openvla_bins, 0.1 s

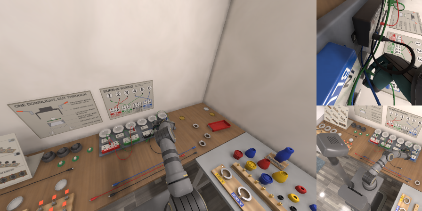R -14 153 1014, -2 -3 100, -99 -10 -2, 0, tips 14 30 89, 15 48 91, 6 38 53. Base. Camera 756, 0 -82 -57

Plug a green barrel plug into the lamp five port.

128 129 129 128 128 128 0 128 128 128 128 128 128 128 128 128 128 128 128
